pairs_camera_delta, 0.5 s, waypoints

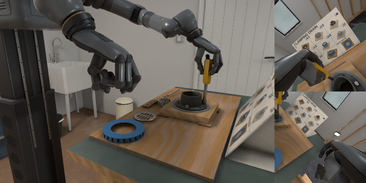R -48 5 406, 1 96 27, 96 6 -26, 9, tips 17 29 107, 25 64 109, 6 44 75, -13 40 67. L 276 -80 749, 1 96 27, -88 -12 46, 18, tips 18 -30 123, 25 -62 124, 6 -67 125, -13 -40 61. Base. Camera 319, 0 -96 -27

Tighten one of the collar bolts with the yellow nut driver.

R: position x=+1 y=+0 z=+0 rotation rx=+0.0 ry=+0.0 rz=+0.1 grip=+1 thumb thumb_x=+0 thumb_y=+0 thumb_z=+0 index index_x=+0 index_y=+0 index_z=+0 middle middle_x=+0 middle_y=+0 middle_z=+0 ring ring_x=+0 ring_y=+0 ring_z=+0 | L: position x=-3 y=+1 z=+4 rotation rx=+0.4 ry=+43.0 rz=+12.6 grip=-15 thumb thumb_x=+1 thumb_y=-20 thumb_z=-7 index index_x=-1 index_y=+9 index_z=-3 middle middle_x=+0 middle_y=+15 middle_z=-6 ring ring_x=+0 ring_y=-1 ring_z=-4 | base forward=+0 left=+0 turn_left=+0.0
